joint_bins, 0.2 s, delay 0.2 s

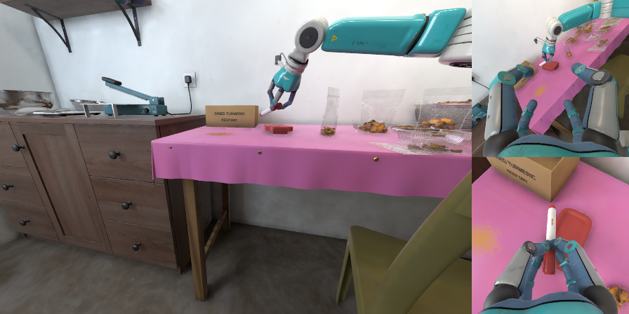R joints 55 89 -30 103 -112 70 -1, 586 -486 103, 65 -14 -75, -66 -59 -46, 9, tips 0 -5 123, 6 0 122, 0 18 122, -19 0 122. L joints 76 26 -27 120 65 -62 125, 423 -78 254, 24 -95 -22, -91 -29 29, 78, tips 0 49 124, 42 0 124, 0 -42 124, -42 0 124. Torso joints 213. Camera 160 -50 91, 80 -51 -30, -54 -84 0

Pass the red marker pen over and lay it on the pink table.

124 127 135 118 164 122 68 0 128 128 128 128 128 128 128 128 128 128 128 128 135 119 125 102 135 128 125 104 128 122 128 126 128 128 128 130 128 130 128 128 128
